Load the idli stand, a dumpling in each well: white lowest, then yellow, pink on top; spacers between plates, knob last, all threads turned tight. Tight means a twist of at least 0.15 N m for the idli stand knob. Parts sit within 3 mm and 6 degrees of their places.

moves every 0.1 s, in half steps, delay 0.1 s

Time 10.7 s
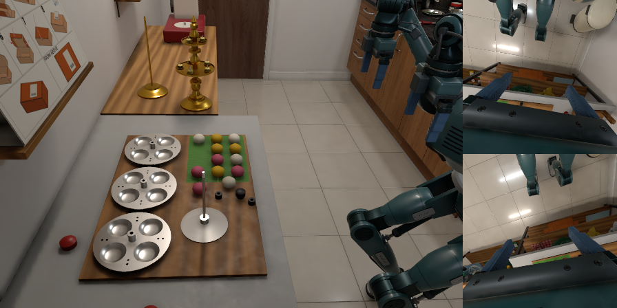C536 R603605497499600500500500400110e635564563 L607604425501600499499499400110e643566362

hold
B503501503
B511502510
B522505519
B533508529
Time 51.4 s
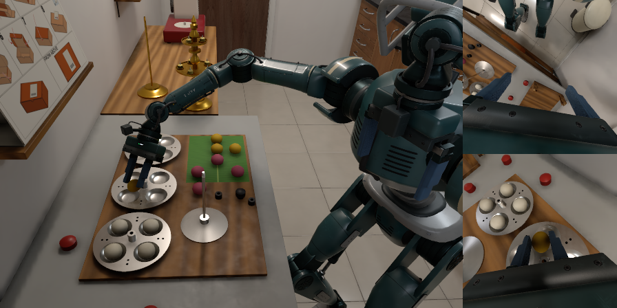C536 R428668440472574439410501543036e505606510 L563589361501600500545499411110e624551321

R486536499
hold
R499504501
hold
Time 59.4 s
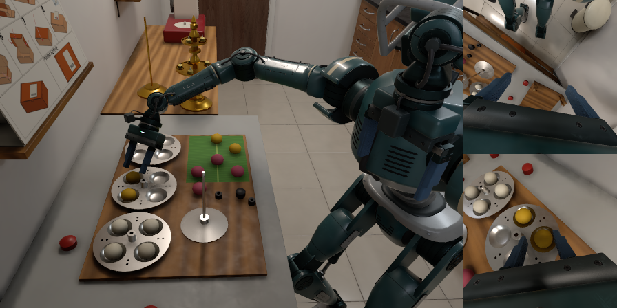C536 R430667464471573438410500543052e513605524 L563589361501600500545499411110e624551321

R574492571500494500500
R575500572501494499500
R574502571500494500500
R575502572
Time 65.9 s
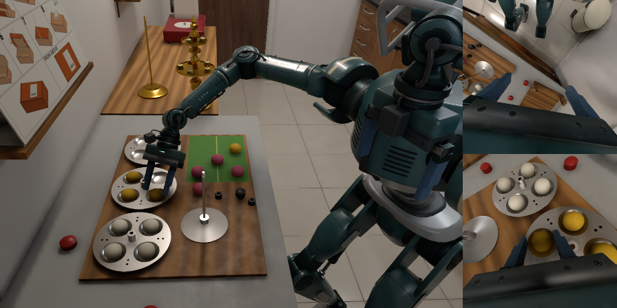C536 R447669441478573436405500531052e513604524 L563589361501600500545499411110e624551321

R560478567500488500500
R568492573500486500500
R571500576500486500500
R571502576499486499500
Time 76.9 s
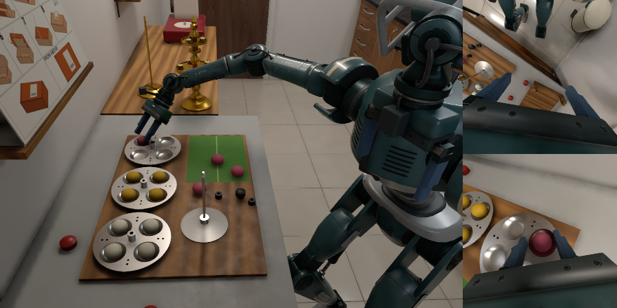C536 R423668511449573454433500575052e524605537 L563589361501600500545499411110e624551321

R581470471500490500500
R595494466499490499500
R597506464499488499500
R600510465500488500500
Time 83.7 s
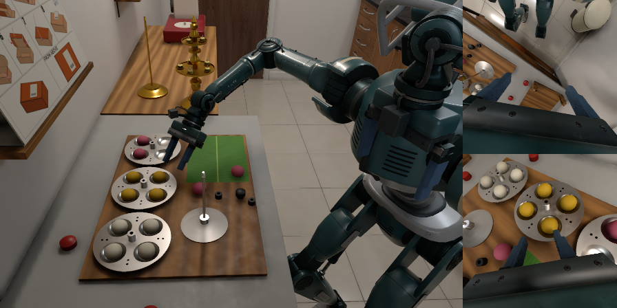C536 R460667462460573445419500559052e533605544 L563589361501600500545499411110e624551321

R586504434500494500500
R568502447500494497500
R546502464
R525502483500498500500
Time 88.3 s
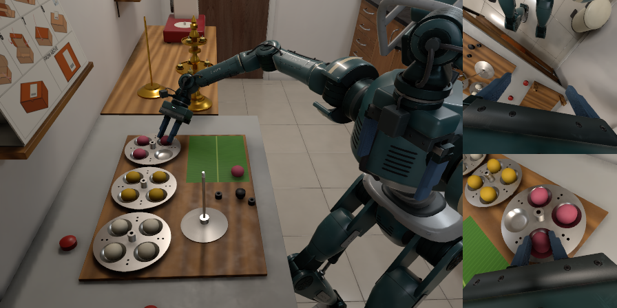C536 R441673512462573443417500555036e532607543 L563589361501600500545499411110e624551321

R500500500
hold
hold
hold
R501490499
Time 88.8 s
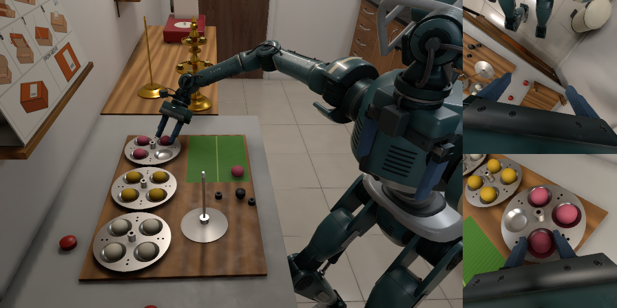C536 R441673512462573443417500555052e532607543 L563589361501600500545499411110e624551321

R506472498
R526462485500494500500
R557468465500486500500
R578480452500482500500
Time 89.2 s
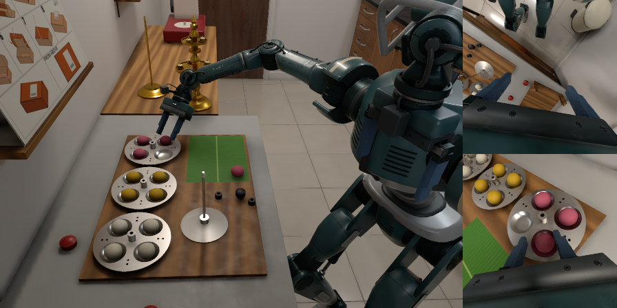C536 R445668509464573442415500552052e539607547 L563589361501600500545499411110e624551321

R588492446500480500500
R591500443499478499500e554516522
R591502443499478499500
R591502443500478500500
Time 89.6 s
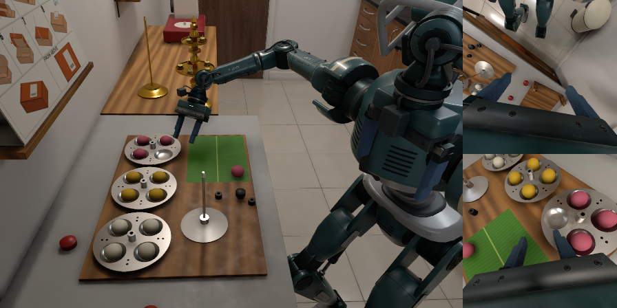C536 R465666497473573437408500539052e551610553 L563589361501600500545499411110e624551321

R594504443500478500500
R594504443499478499500
R591502446499478499500e534508508
R591502446499478499500e534508508
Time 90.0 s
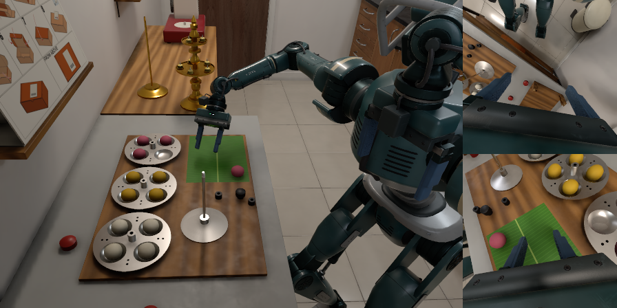C536 R485667485484574434403499523052e560611555 L563589361501600500545499411110e624551321

R591502446500478500500e525502504
R581502452500480500500e520498504
R557500465499486499500e514500504
R534502481499492499500
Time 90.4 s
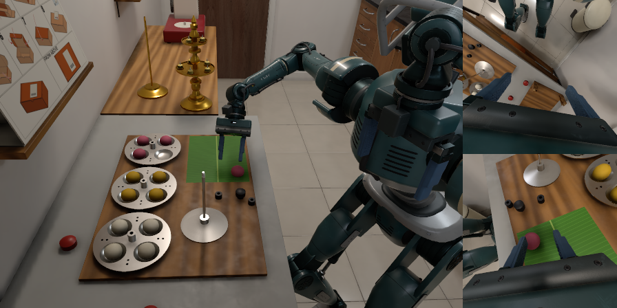C536 R503667474493574433400499508052e565611556 L564589361501600500545499411110e624551321

R515502492
hold
hold
R499514501
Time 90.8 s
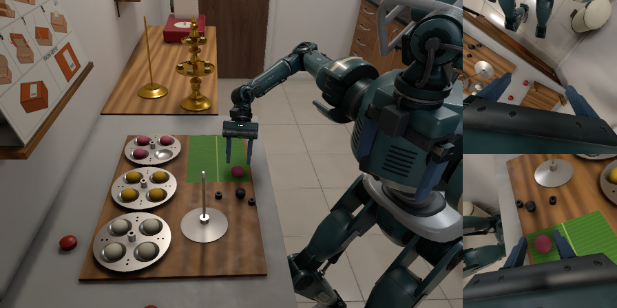C536 R506668472495573432400499506052e565611556 L563589361501600500545499411110e624551321

R499528501
R499532499
R500530500
R500518500501500499500
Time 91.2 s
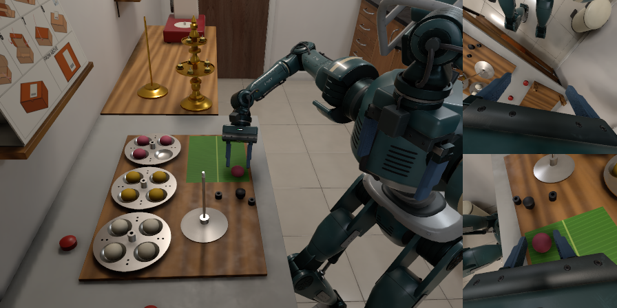C536 R506673472495573432400499506052e563610556 L563589361501600500545499411110e624551321

R500506500
hold
hold
R500500500500500500482
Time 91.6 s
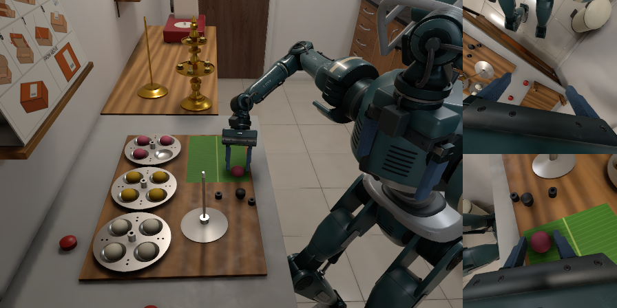C536 R506675472496574433400500506052e562610556 L564589361501600500545499411110e624551321

hold
hold
hold
R500496500
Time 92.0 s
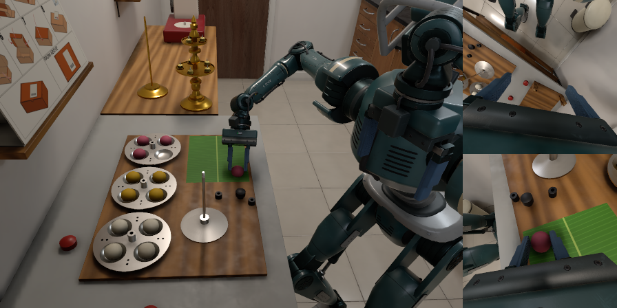C536 R506675472496574433400500506037e562610556 L563589361501600500545499411110e624551321

R497484503
R488470505
R460466512500502500500
R429470520500504500500
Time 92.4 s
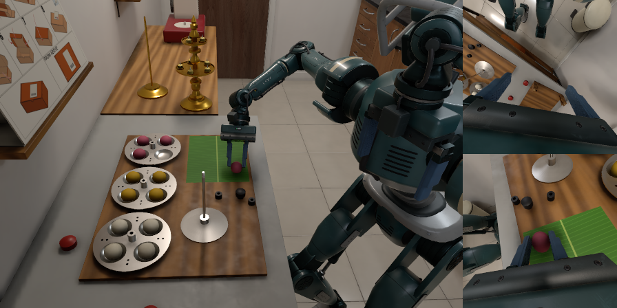C536 R502670474495574433400500507035e562610556 L564589361501600500545499411110e624551321

R411482526500506500500
R405494529500506500500
R403500530500506500500
R401502530499506501500
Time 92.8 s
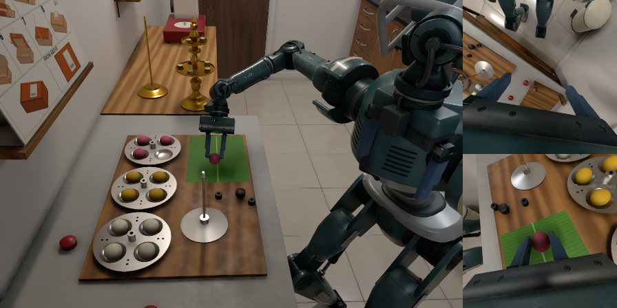C536 R482667480493574433401500511035e549608552 L563589361501600500545499411110e624551321

R402502531501506501500
R402502531501506501500
R403500530500506500500
R403502530500508500500
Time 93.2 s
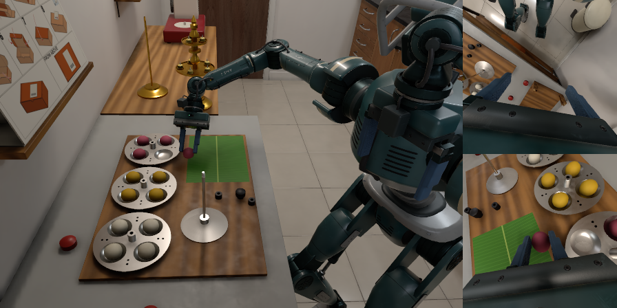C536 R460667486490573432401500515035e535606545 L564589361501600500545499411110e624551321

R408510529501508501500
R422520527e436498447
R451528517e454502458
R477530507500502500500e477504475
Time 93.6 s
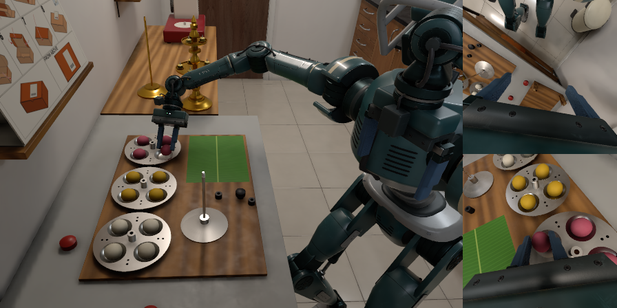C536 R444670491488573433402500518035e521606534 L563589361501600500545499411110e624551321

R494522505e494506490
R500508503501502501500
R500500500
hold
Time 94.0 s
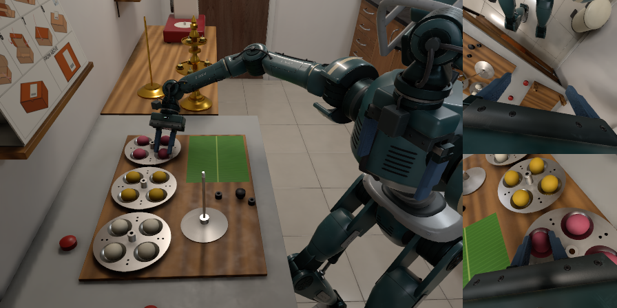C536 R443673492487573433402500519035e520606533 L564589361501600500545499411110e624551321

R500500500500500500517
hold
hold
hold
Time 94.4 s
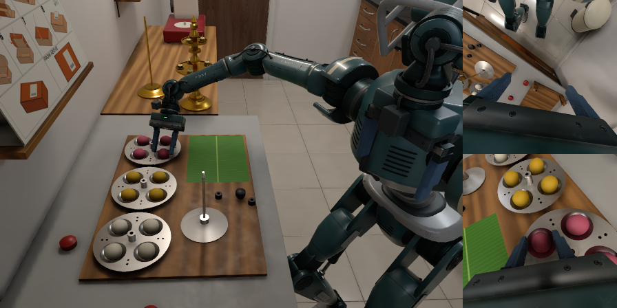C536 R443673491487573433402500519052e520606533 L563589361501600500545499411110e624551321

R500496500
R499480496
R498462483
R499464448
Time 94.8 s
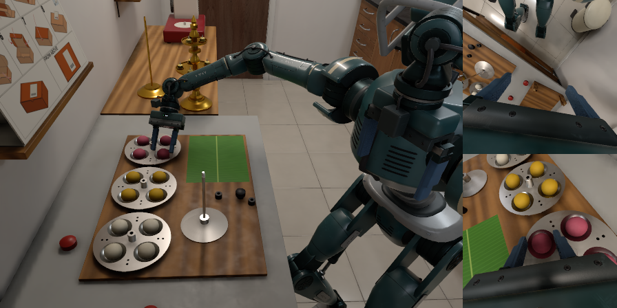C536 R443669490487573433402500519052e521605533 L563589361501600500545499411110e624551321

R498474413
R496486394
R496496391
R495502389
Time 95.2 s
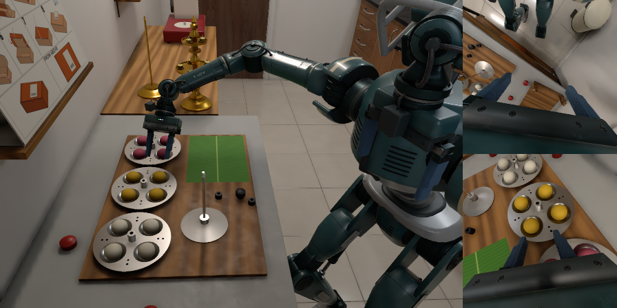C536 R442665468487573433402500519052e517603529 L563589361501600500545499411110e624551321

R495502389e463490450
R495502389e464488444
R496500391e467488441
R498502389
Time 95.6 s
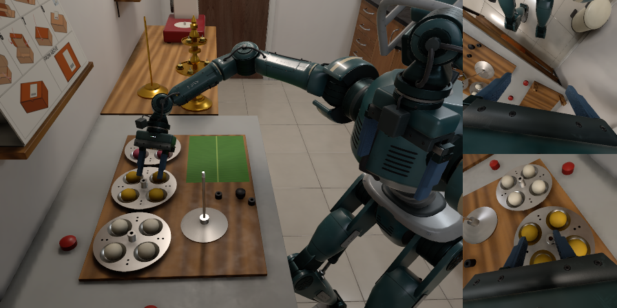C536 R441666444487573433402500519052e509601517 L563589361501600500545499411110e624551321

R495500389
R495502392
R495500389
R495502389
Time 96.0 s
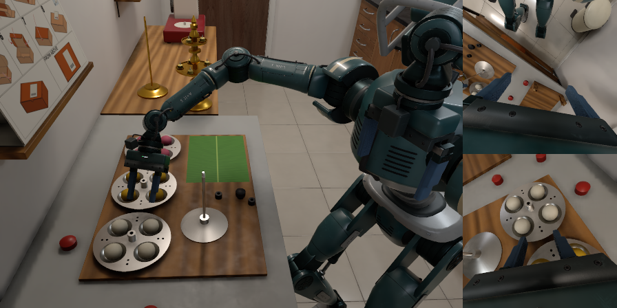C536 R440666419488573433402500519052e502601500 L563589361501600500545499411110e624551321

R496502394
R498500419
R498500443
R497500473
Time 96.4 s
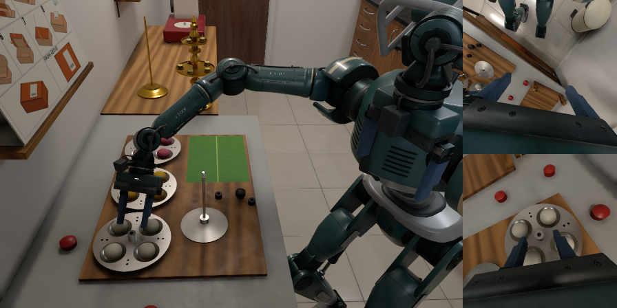C536 R439666401488573433402500519052e499603485 L563589361501600500545499411110e624551321

R500500492
R500500500
hold
R500502500500500500483
R500514500
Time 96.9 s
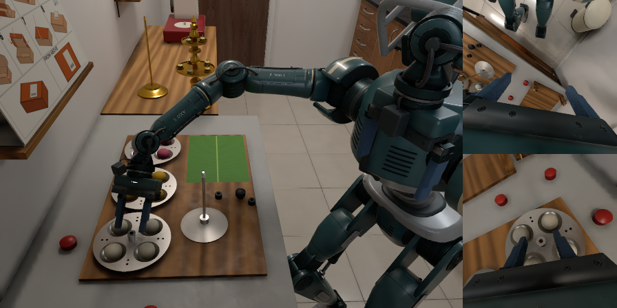C536 R439666399487573433402500519052e499603484 L563589361501600500545499411110e624551321

R500526500
R500530500e499512493
R500526500
R500516500
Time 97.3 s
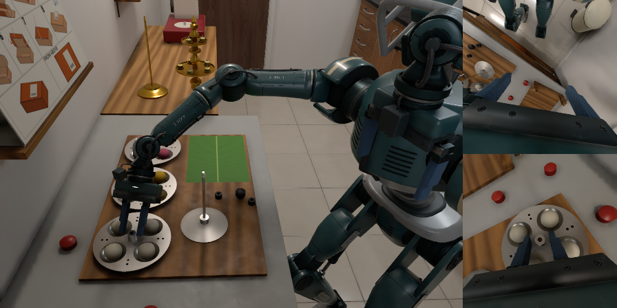C536 R439672399487573433402500519035e499606482 L563589361501600500545499411110e624552321

hold
hold
hold
R500500500500500500465
hold
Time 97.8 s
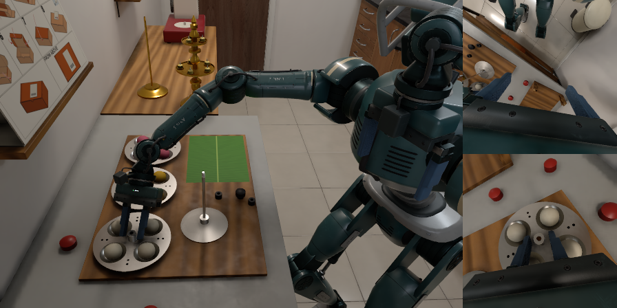C536 R439673399488573433402500519035e499606482 L563589361501600500545499411110e624552321

hold
hold
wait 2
R499494501
R499486501
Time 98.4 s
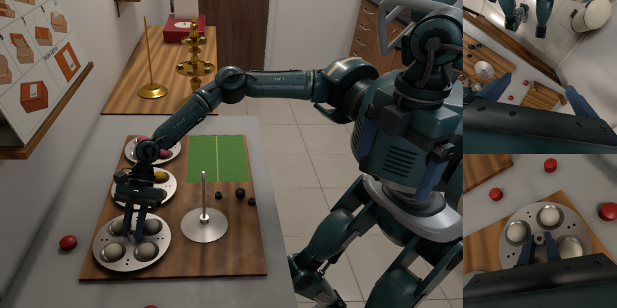C536 R439673399488573433402500519020e499606482 L563589361501600500545499411110e624552321

R500464500
R501442499
R503424500
R507412502
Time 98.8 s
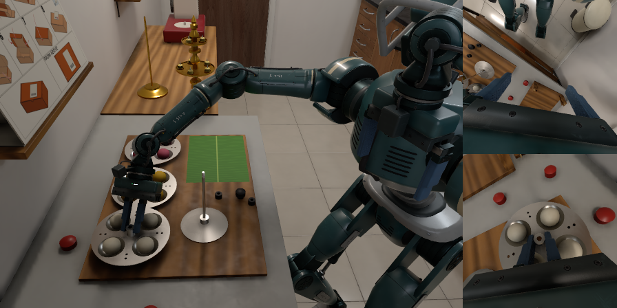C536 R439664400488573433402500519020e500599484 L563589361501600500545499411110e624552321

R514408506
R522410510500502500500
R530414513500504500500e518434535
R539416514e520442541
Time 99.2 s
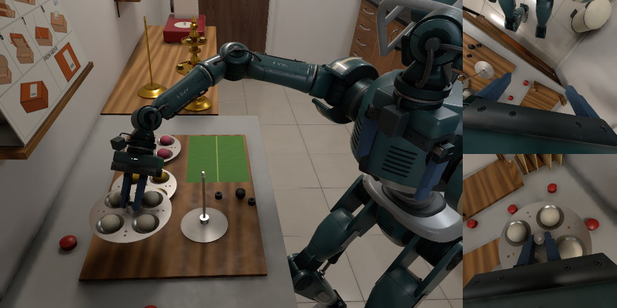C536 R443644401487574434402500520020e503586491 L563589361501600500545499411110e624551321

R547422517500502500500e523454547
R557432522499502499500e525464555
R565446525499502499500e528472561
R575458527e527486567
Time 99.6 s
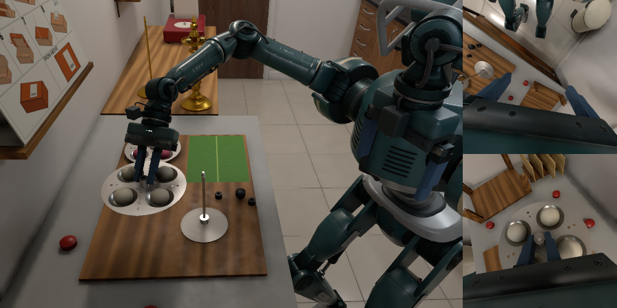C536 R454629405485574434402500522020e508577503 L563589361501600500545499411110e624551321

R583474530500500500500e527498567
R585490532e527506564
R580500530e526510557
R572504527e523516549
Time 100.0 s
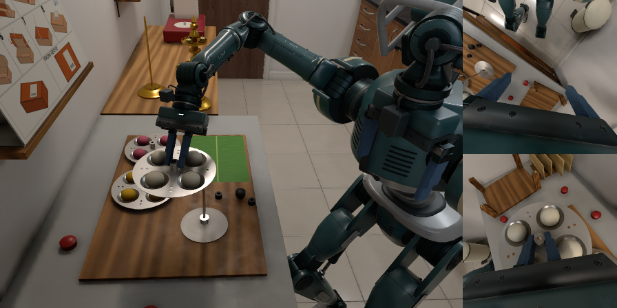C536 R473624412484574434403500523020e515577517 L563589361501600500545499411110e624551321

R557506522e516520539
R537504515e511514525
R519502507e506506513
R507500502
